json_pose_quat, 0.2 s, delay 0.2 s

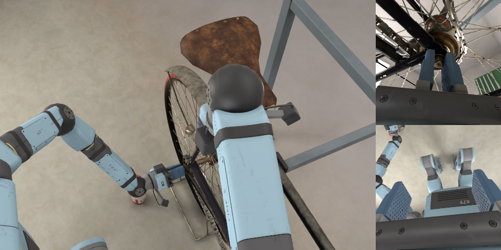R 511 23 1146, 0 0 -100, 0 -100 0, 94. L 609 400 371, 100 0 -1, 0 81 -58, 15. Camera 299 -262 1751, 25 50 -83, 91 -42 3
{"right": {"position": [0.511, 0.023, 1.146], "rotation": [0.000, 1.000, 0.000, 0.000], "gripper": 0.094}, "left": {"position": [0.609, 0.400, 0.371], "rotation": [0.672, -0.216, 0.675, -0.214], "gripper": 0.015}}

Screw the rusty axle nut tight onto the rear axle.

{"left": {"position": [0.610, 0.400, 0.372], "rotation": [0.700, 0.084, 0.704, 0.083], "gripper": 0.000}}
